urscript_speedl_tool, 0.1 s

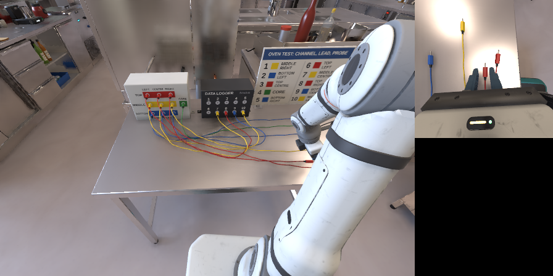R 426 536 431, 50 86 5, 8 1 -100, 24. Base. Head 3 46. Camera 591, 0 72 70, 100 0 0

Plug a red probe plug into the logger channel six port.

speedl(in_tool([-0.030, 0.000, 0.055, -0.09, 0.00, 0.16]), a=5)
rq_move(198)
set_base([0.000, 0.000, 0.00])
set_head([0.00, 0.00])
